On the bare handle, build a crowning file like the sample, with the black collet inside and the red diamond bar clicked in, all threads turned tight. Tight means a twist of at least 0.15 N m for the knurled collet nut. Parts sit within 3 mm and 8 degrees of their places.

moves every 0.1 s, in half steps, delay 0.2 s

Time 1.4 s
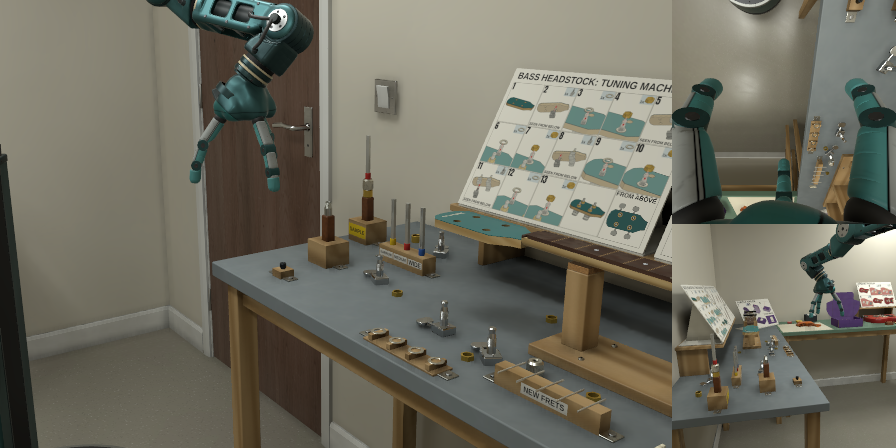C515 R463568567500600500600500509148t500416653i573542653m427542653e428490604

hold
R504500502500494500500t500506500i495497500m505497500
R512500504500486502500t500512500i490494500m510494500
R522500513502472502500t500511500i490494500m510494500e503560522
R531498527504454504500t500508500i491495500m509495500e509546532
R535494539504442506500t500506500i491495500m509495500e512550544
R536492549502438508500t500505500i491495500m509495500e506560552
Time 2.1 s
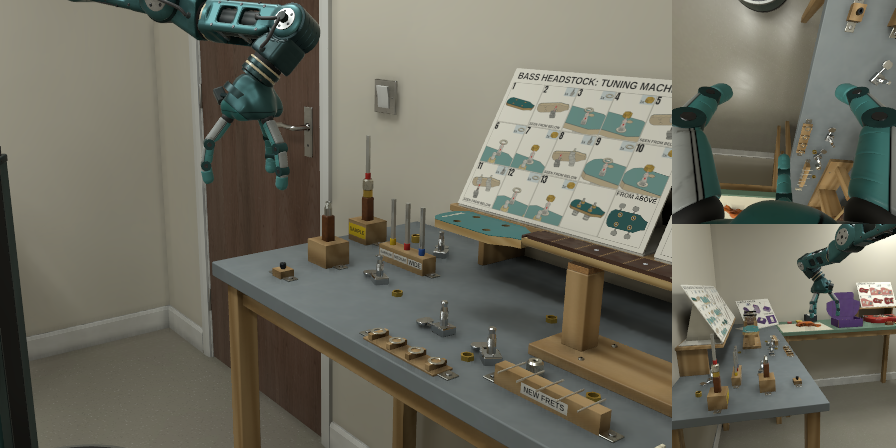C515 R467567570498600502595501531125t500429653i561535653m439535653e429498608

R534492559502438506500t500506500i491495500m509495500
R530492569502436504500t500507500i491495500m509495500
R523492577502434504500t500508500i490494500m510494500
R515490586502434504500t500508500i490494500m510494500
R505490592502436502500t500508500i490494500m510494500
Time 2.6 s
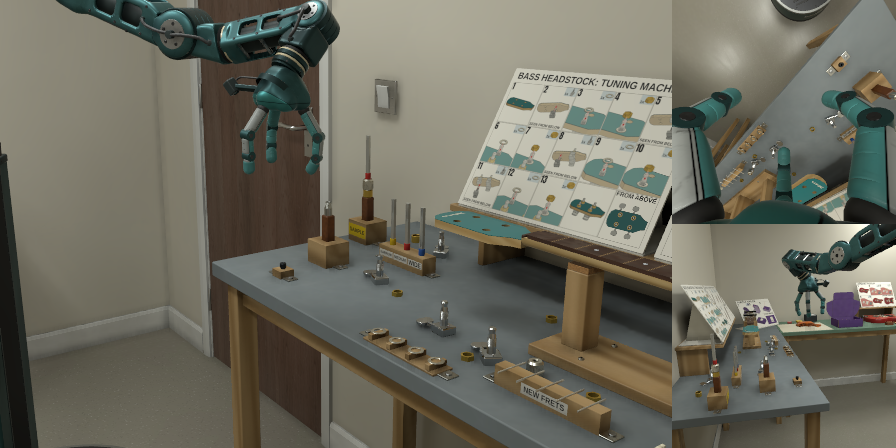C515 R475565587492600501560504580096t500440653i547527653m453527653e429517624

R497490596502438498500t500508500i490494500m510494500
R491490596502438496500t500508500i489494500m511494500
R489488596502438496500t500510500i489494500m511494500
R487488595502440494500t500512500i489493500m511494500
R485488593500440490500t500512500i489494500m511494500
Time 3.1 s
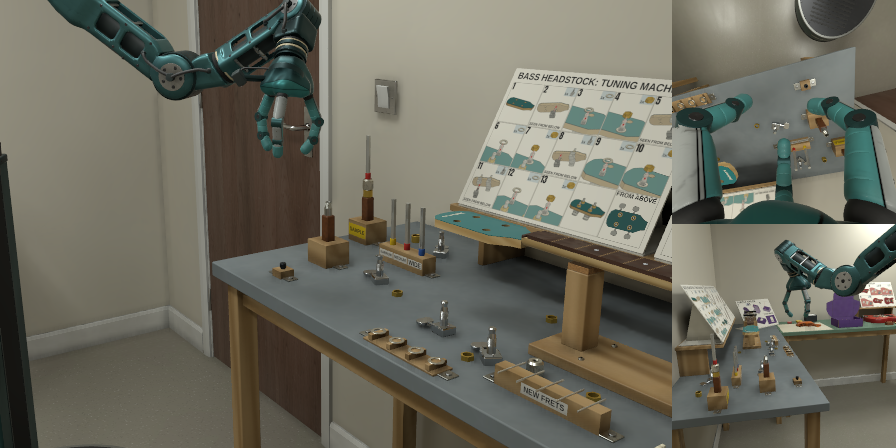C515 R475562613494600497504503600063t500453653i531518653m469518653e421536641

R483486595500440490500t500513499i494497499m505497499
R483484595502440490500t500513499i496498499m505497499
R483484595502440488500t500505500i496498499m504498499
R483484595502442488500t500508497i485491494m515491494
R483484593502444490500t500503500i499500500m500500501
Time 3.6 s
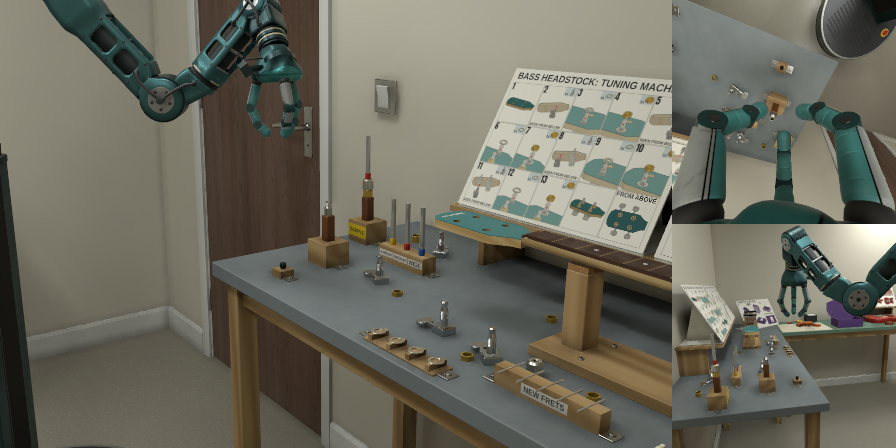C515 R471558639507600497449506586034t500472652i521512652m480512652e410547654

R485484587502448492500t500503501m497502502
R487488573502458496500t500501502
R492492550502472498500
R495496528502484500500t500501500m499501500
hold
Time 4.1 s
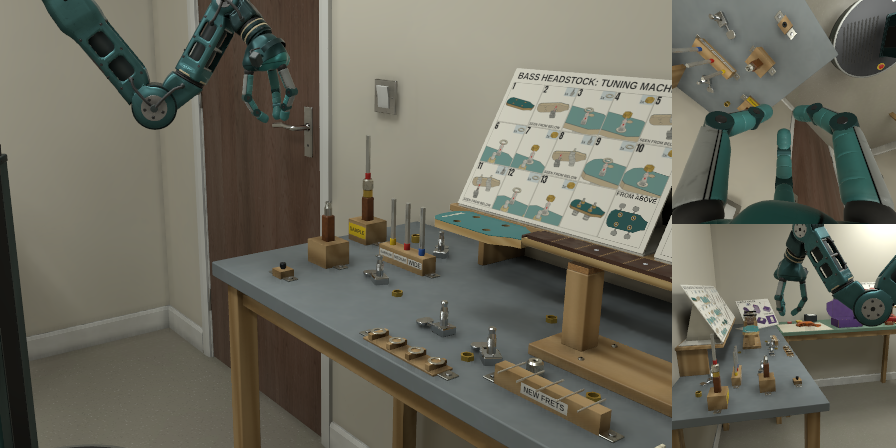C515 R467554660514599501419510558029t500476653i519511652m481511653e405551661

hold
hold
B500500498
B500500492
B500500483
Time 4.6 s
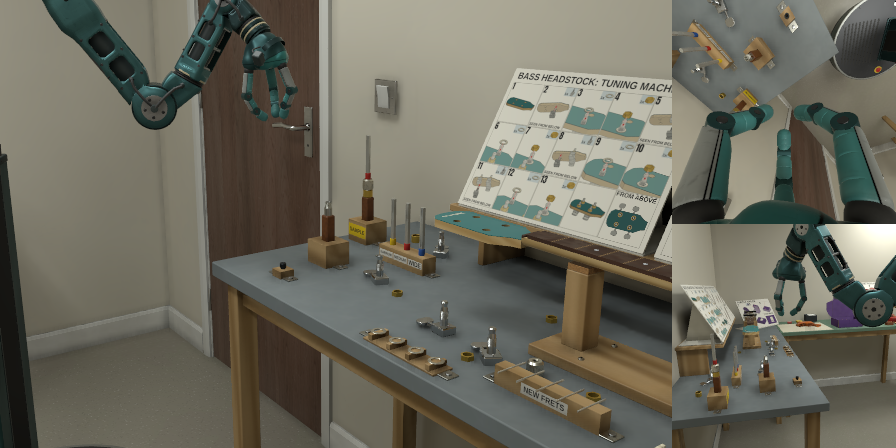C515 R467554662513599503417510555030t500476653i520511652m480512653e405551662

B500500473
B500500464
B500500455
R500500498 B500500448
R500500498 B500500441
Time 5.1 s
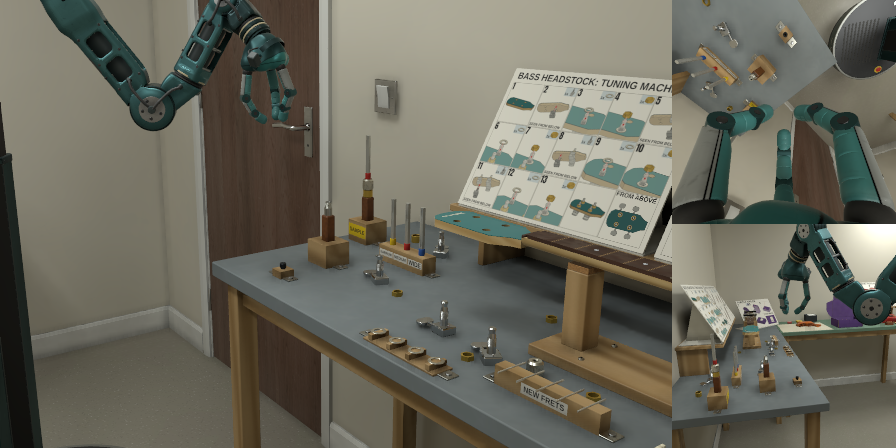C515 R467554647514599501424510564030t500476653i520511652m480512653e406551654

R500500498 B500500435
R500500498 B500500429
B500500425
B500500423
B500500421
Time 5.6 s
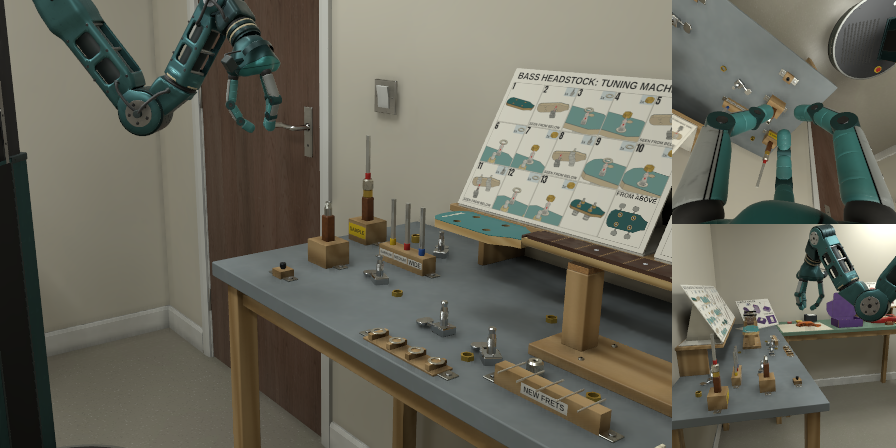C515 R462554614513599498442510581030t500476653i520511652m480512653e404551636

B500500420
B500500420
B500500422
B500500425
B500500428
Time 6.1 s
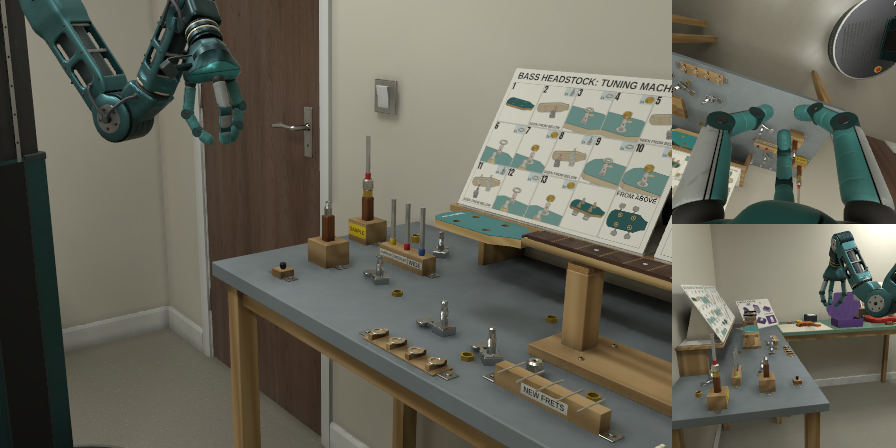C515 R446554578512599494469510595030t500476653i520511652m480512653e397551617

B500500433
B500500440
B500500447
B500500454
B500500462
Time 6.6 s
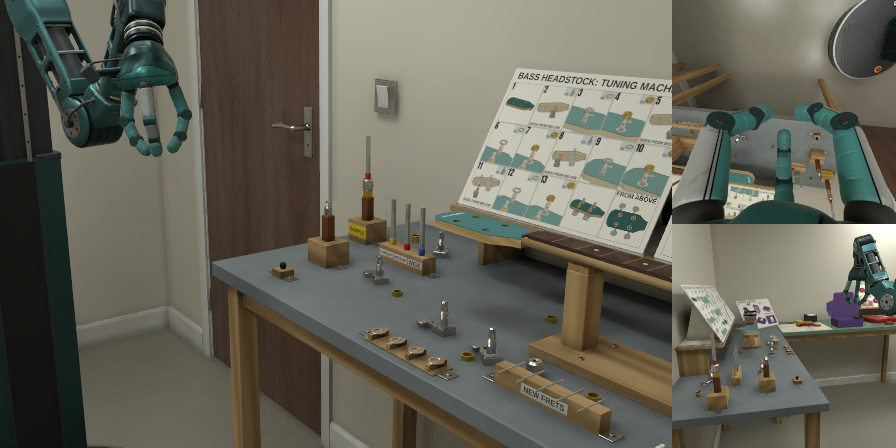C515 R425554554510599491493510599030t500476653i520511652m480512653e387551603

B500500471
R502500502 B500500480
B500500489
R502500502 B502500497
B508500501
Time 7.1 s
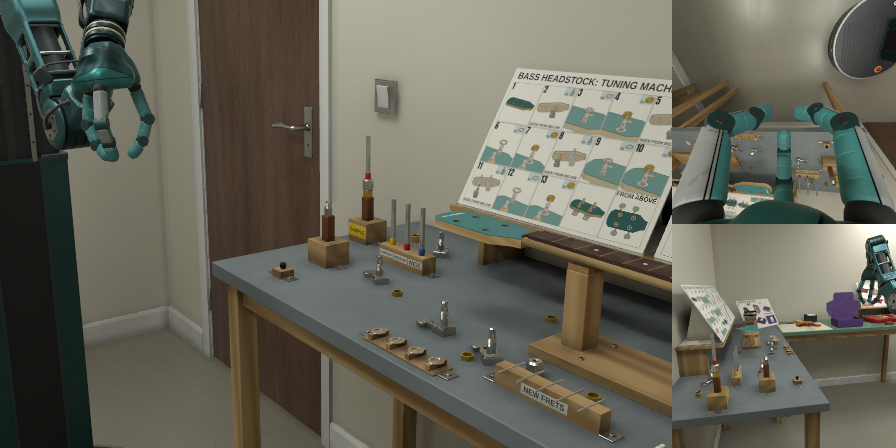C515 R415554546509599490503510599030t500476653i520511652m480512653e382551599

B517500501
B526500500
B534500500
B541500500
B548500500
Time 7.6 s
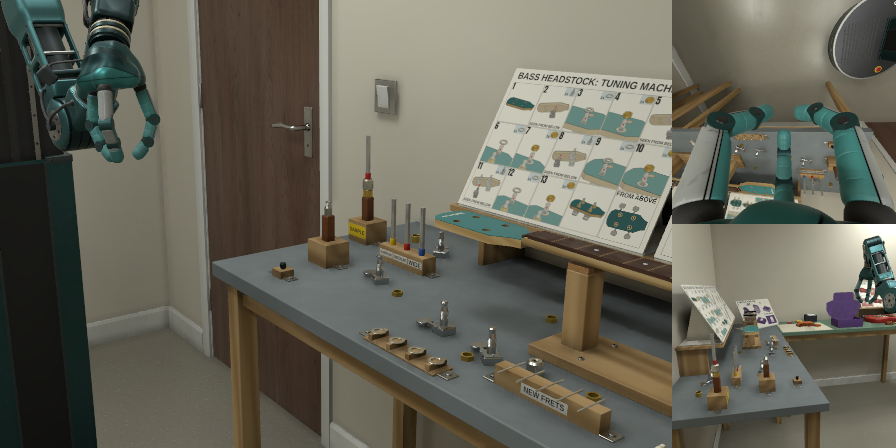C515 R421554538509599490503510599030t500476653i520511652m480512653e389551590

B554500500
B559500500
B563500500
B566500500
B569500500
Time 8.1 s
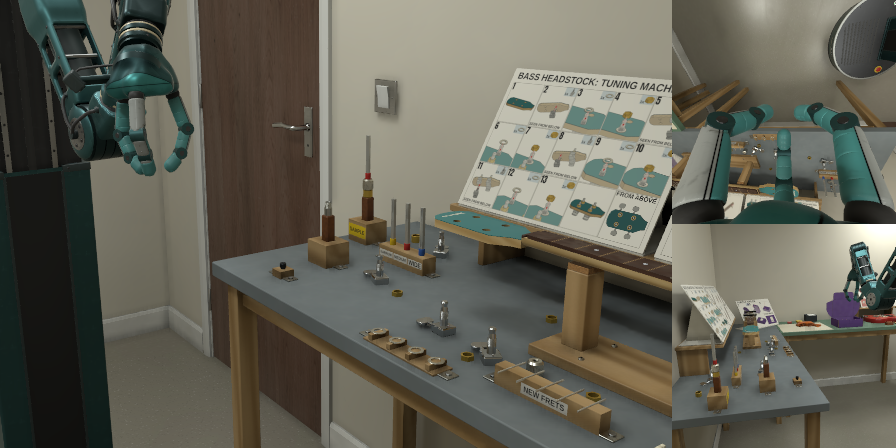C515 R440554513509599490503510599030t500476653i520511652m480512653e407551566

B570500500
B568500500
B567500500
B564500500
B560500500
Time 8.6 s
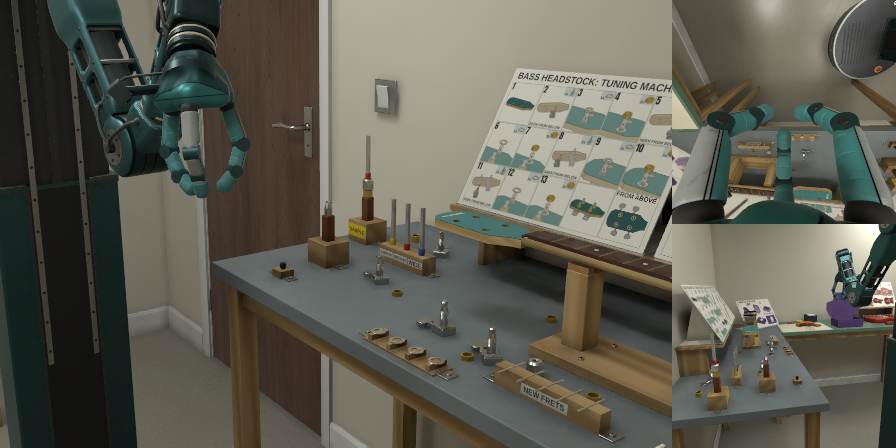C515 R463554482509599490503510599030t500476653i520511652m480512653e430551535

B555500500
B550500500
B544500500
B536500500
B527500500
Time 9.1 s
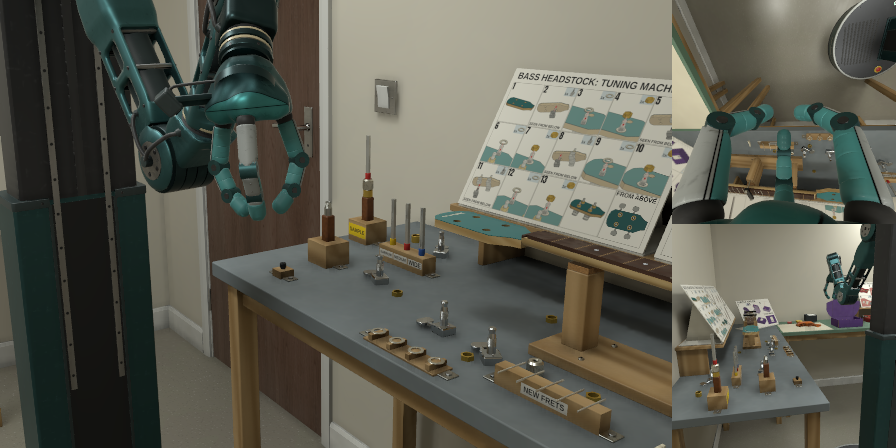C515 R480554458509599490503510599030t500476653i520511652m480512653e448551512

B519500500
B511500500
hold
B501500504
B502500511
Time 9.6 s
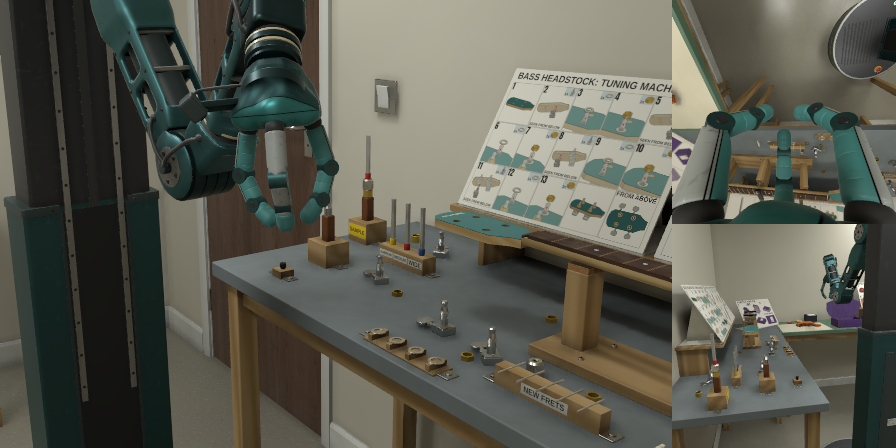C515 R486554451509599490503510599030t500476653i520511652m480512653e453551504

B504500518
B506500524
R504502498 B508500529
B509500535
R502500502 B511500541
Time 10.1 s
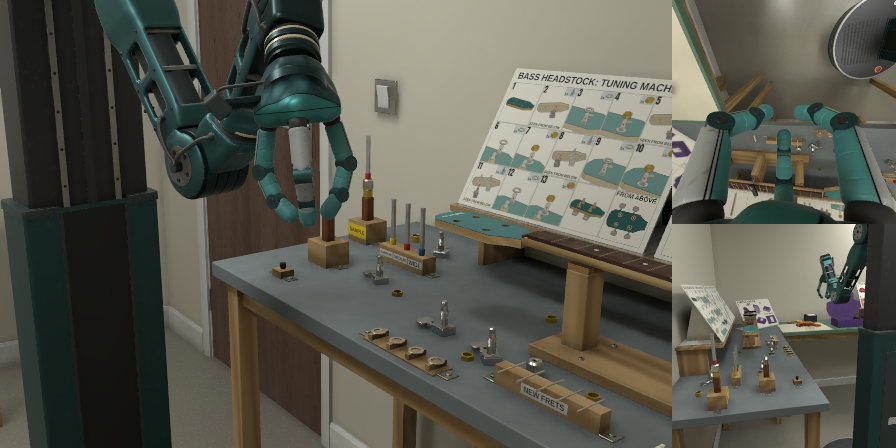C515 R495554455510599491496510599030t500476653i520511652m480512653e458551506

B512501546
B513501551
B515501555
B516501559
R502500500 B517501563
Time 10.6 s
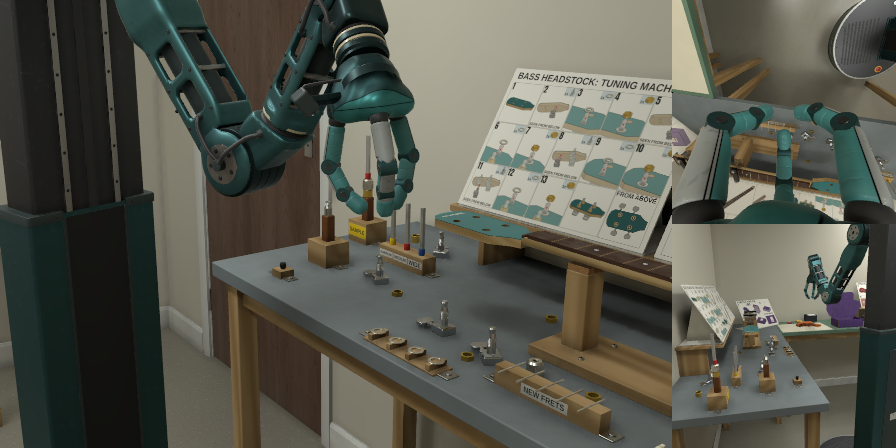C515 R516554468511599493478510597030t500476653i520511652m480512653e471551511

B518501567
B519501571
B520501574
B521502577
B521502580
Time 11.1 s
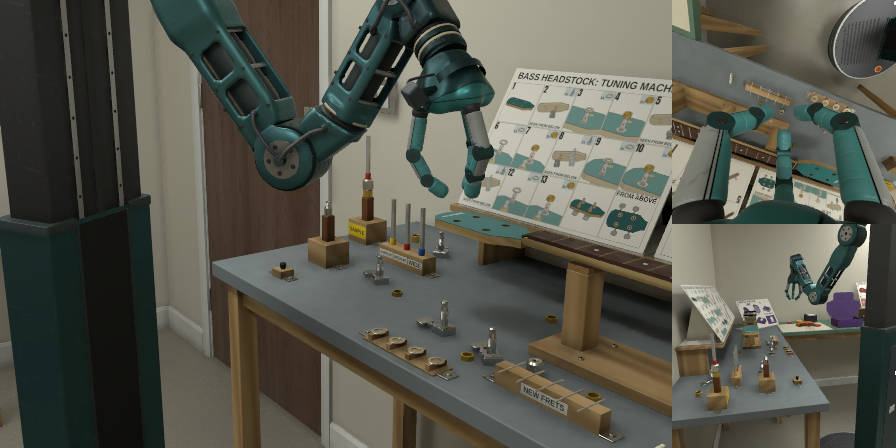C515 R540554489513599495456510589030t500476653i520511652m480512653e485551519

B521502580
R500500502 B522502581
B522502583
B522502583
B522502583
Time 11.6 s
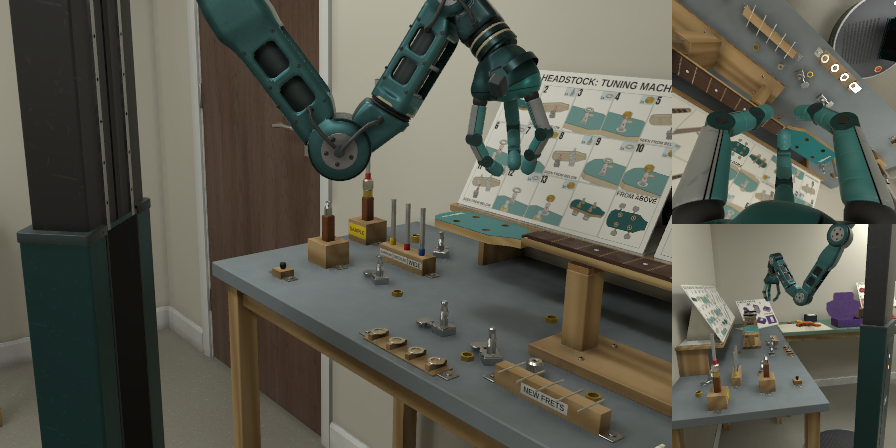C515 R564554528514599500428510569030t500476653i520511652m480512653e503551540

B523502583
B522502582
B522502581
B521502580
B521502578
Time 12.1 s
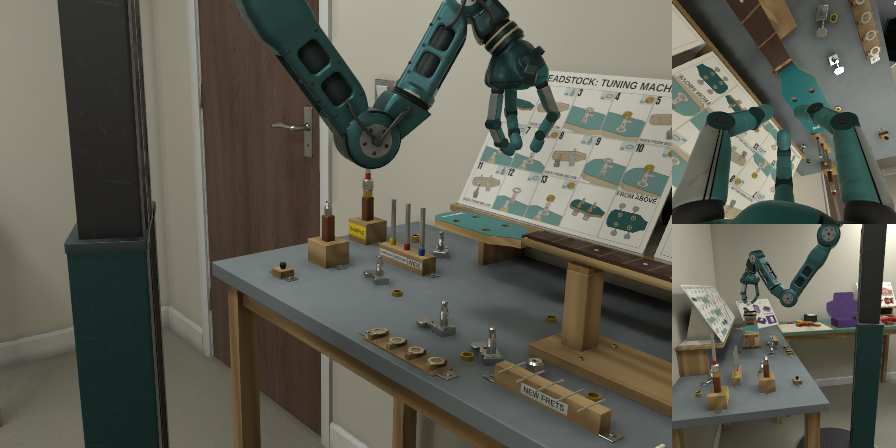C515 R574554571513599504410510543030t500476653i520511652m480512653e512551562

B520502575
B519502572
B518502569
B518502565
B517502561
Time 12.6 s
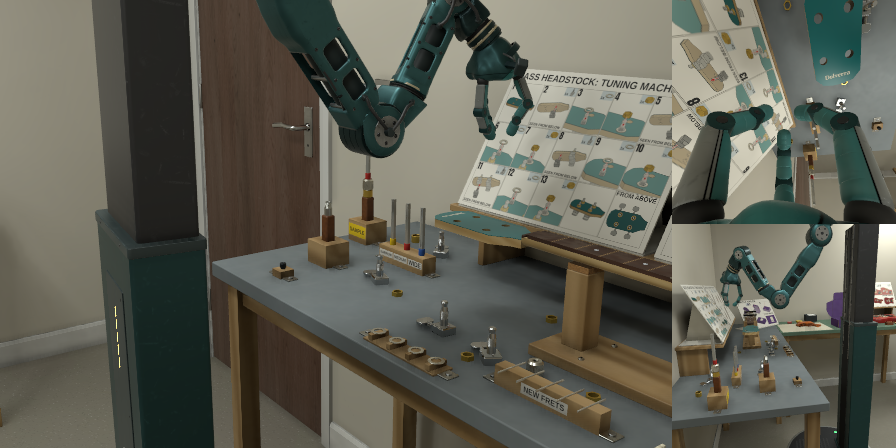C515 R570554610511599508402510515030t500476653i520511652m480512653e514551584

B515502557
B513502552
B512501548
B512501543
R500500498 B510501539
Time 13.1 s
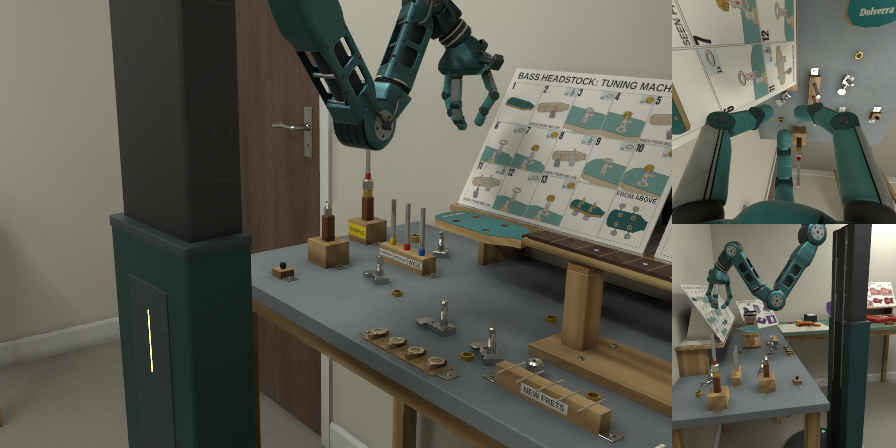C515 R561554637509599510401510494030t500476653i520511652m480512653e511551600

B508501533
B507501527
R500498498 B506501522
B504501516
R502498498 B502501510
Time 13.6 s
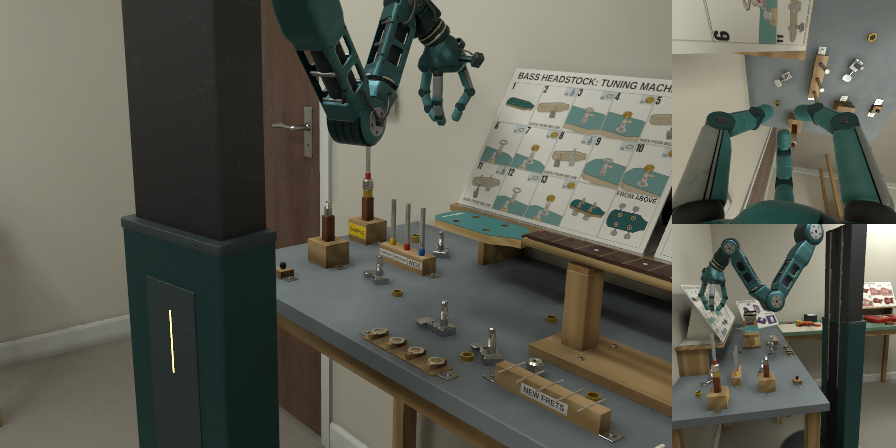C515 R553554651508599511402510482030t500476653i520511652m480512653e508551608

hold
R500500498
hold
hold
hold
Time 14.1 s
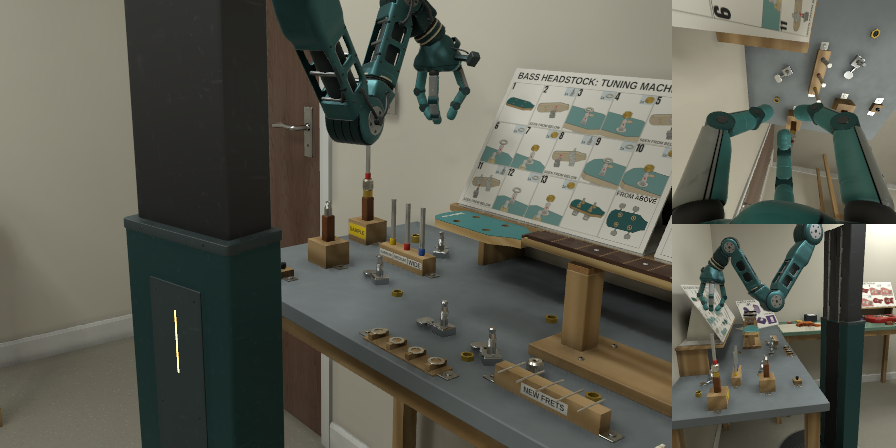C515 R552554653508599511402510481030t500476653i520511652m480512653e508551609

R500500500
hold
hold
R496518510500498500500 B500500500
R493538522498494500500
R487566536498490502500
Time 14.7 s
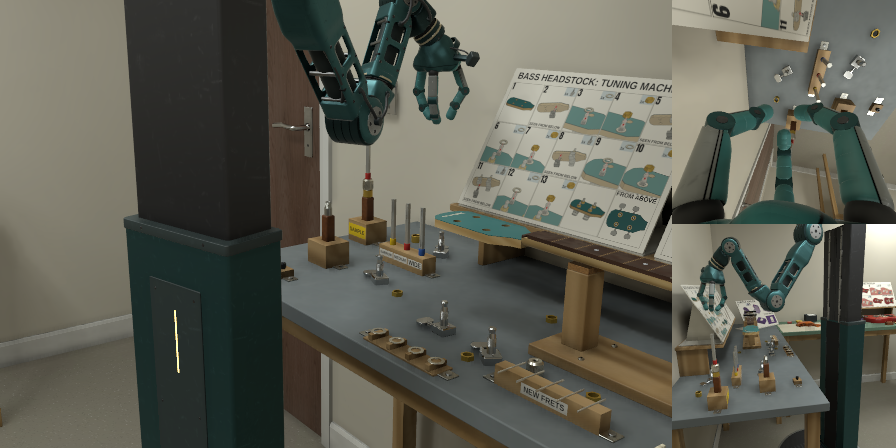C515 R552554653508599511402510481030t500476653i520511652m480512653e507551609

R482588551498488502500
R482602557498488502500
R482606559498486502500
R486608557498484502500
R492606554498484502500
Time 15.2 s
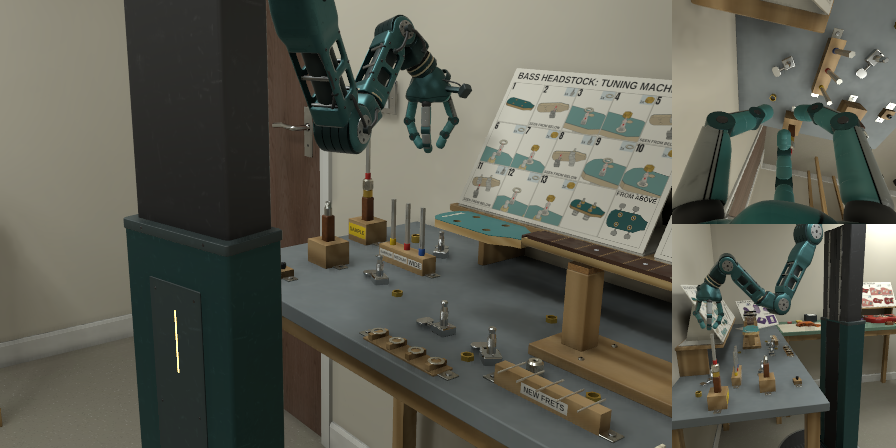C515 R548577665505600509405507470030t500476653i520511652m480512653e501555606

R496608554500482504500
R500610552500482506500
R500610550500482506500
R500602546500484504500
R501580534502488502500
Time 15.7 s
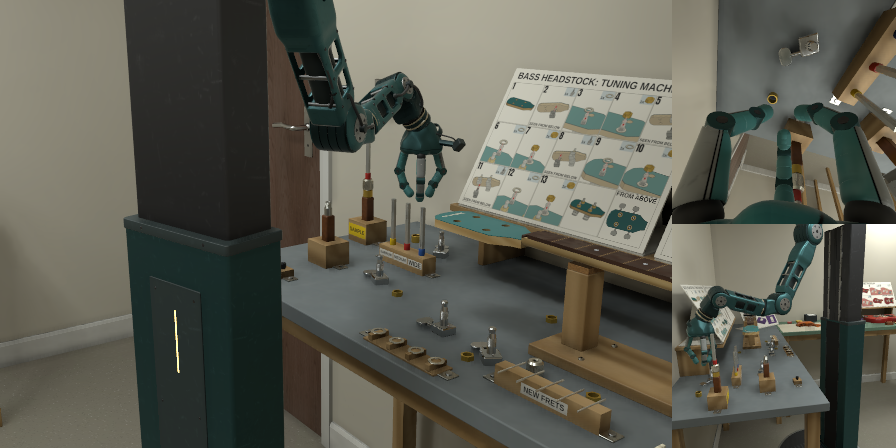C515 R546607680499600506411501455030t500476653i520511652m480512653e502552611

R501552522502492500500
R500524512502496500500
hold
hold
hold
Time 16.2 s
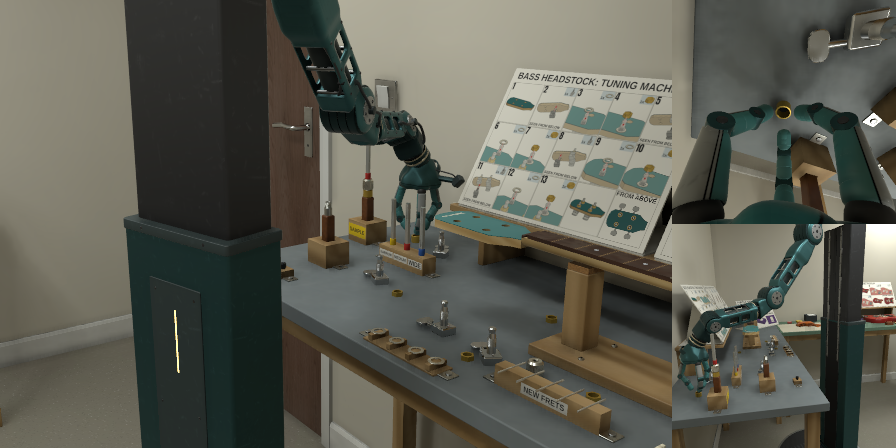C515 R545622687496600505415499447030t500476653i520511652m480512653e505547617

R502512500
R502522500
R502526500
R502524500
R500514500
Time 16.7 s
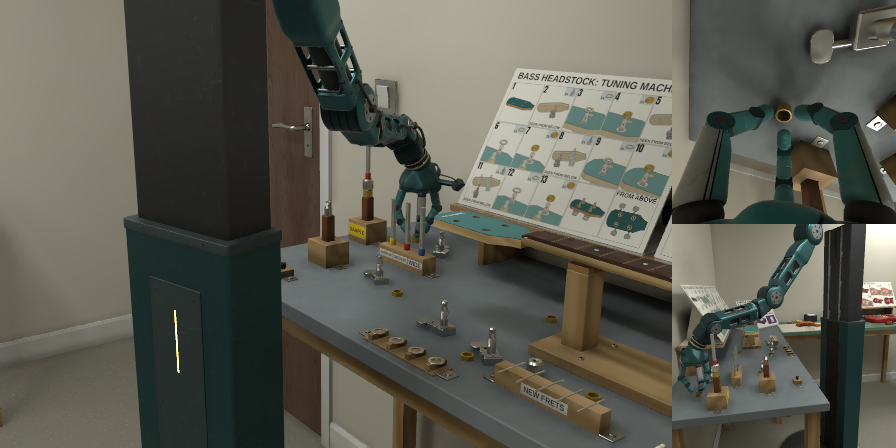C515 R546625687496600506415500447030t500476653i520511652m480512653e506545618

hold
hold
Rt500503500i498499501m503498500
Rt500505500i496498501m505497500
Rt500505500i496498500
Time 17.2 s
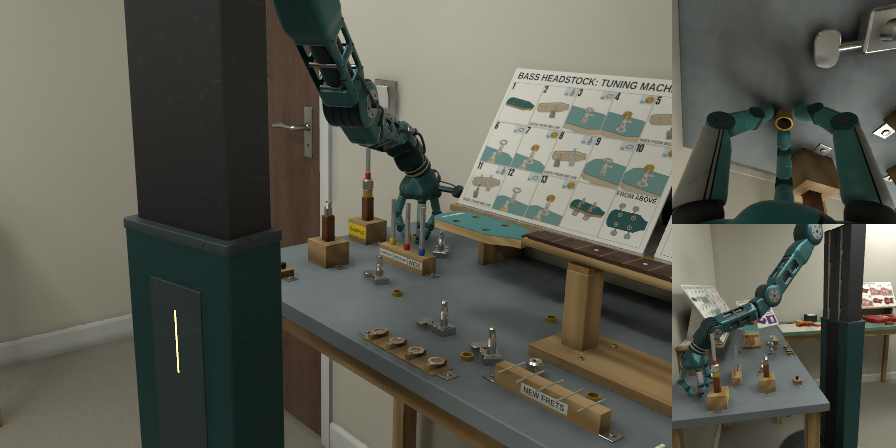C515 R546628687496600506415500448029t500477653i520511652m480511653e506545619

Rt500505500i495497500m505497500
Rt500505500i495497500m505497500
Rt500501499i498499499m502499499
Rt500504497i494497496m506497496
Rt500508496i490494494m510494494
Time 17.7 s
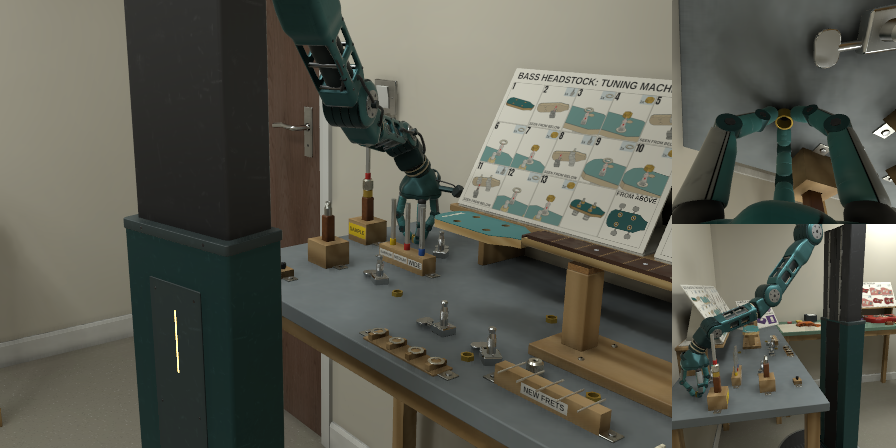C515 R546628687496600506415500448019t500482653i516509654m485509654e506545619

Rt500509496i488493494m512493494
Ri489494494m511494494
hold
hold
R500484498500498500500
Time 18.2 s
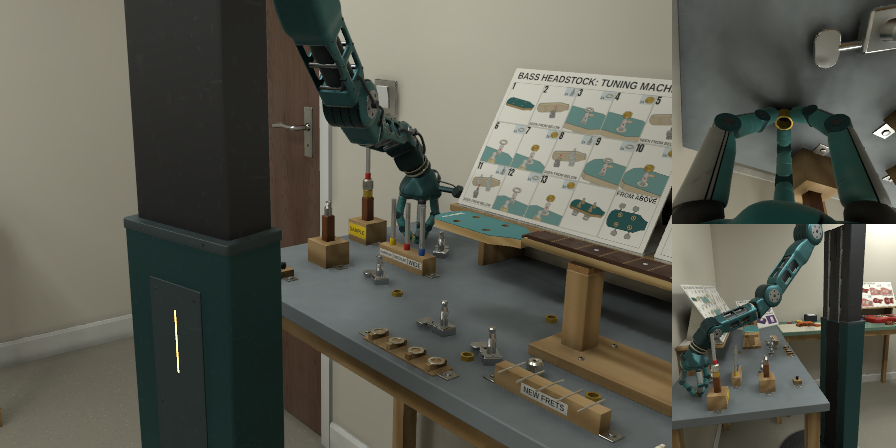C515 R546628687496600506415500448016t500483652i515508652m486508652e506545619

R498464494
R489446480500494500500
R481434469500490502500
R467428459500488502500
R454426454498486502500
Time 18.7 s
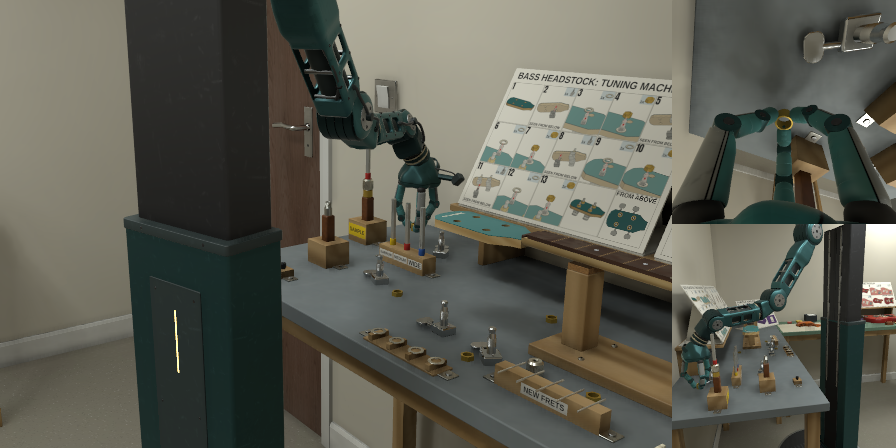C515 R544617683496600506417500444016t500483652i515508652m486508652e502552611

R438430452496484502500
R426434455496484500500
R416444453496486500500
R410452449496486500500
R410458443498488500500
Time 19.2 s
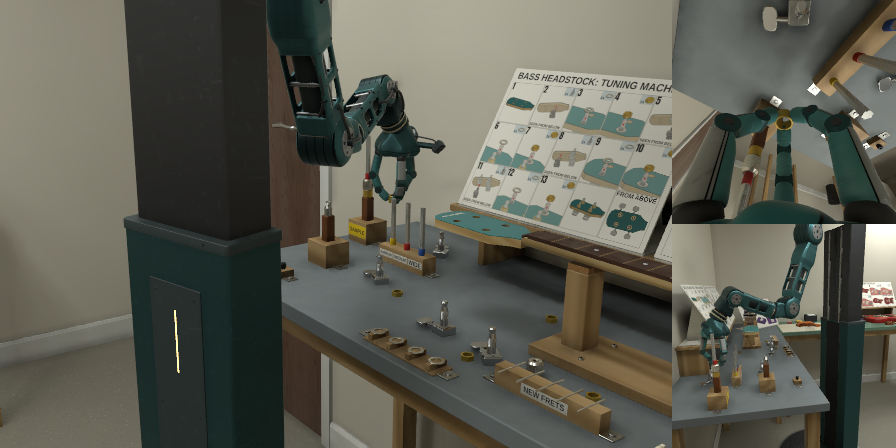C515 R526598670495600504426499433016t500483652i515508652m486508652e492560597

R410464439498488500500
R412474437498488500500
R416482439498490500500
R432488450498492500500
R453494466498494502500
